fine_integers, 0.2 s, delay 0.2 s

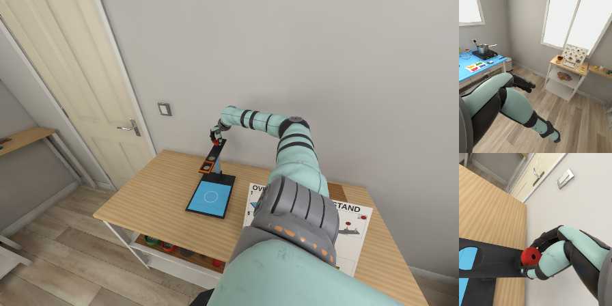R 437 -639 278, -1 1 -100, 95 -30 -1, 32, tips 12 17 105, 19 62 106, 3 61 106. L 432 301 602, 64 -40 -65, -43 -89 13, 81, tips 13 10 103, 18 -89 104, 3 -89 105. Base. Head -60 37. Camera 36 -77 726, 40 -69 -60, -87 -50 0
43707,-63916,27821,-25228,-18507,126,3150,1240,1696,10459,1850,6159,10586,296,6054,10583,43238,30103,60210,25657,-5082,11200,8060,1268,1027,10333,1783,-8898,10428,339,-8947,10526,0,0,0,-10486,6457

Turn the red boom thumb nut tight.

43797,-63935,27719,-30785,-5993,16,1439,1360,2987,10228,1730,5235,10363,333,5655,10380,43342,30099,60161,25652,-5079,11185,8060,1267,1024,10334,1784,-8896,10429,339,-8945,10527,-5,2,-2,-10481,6456
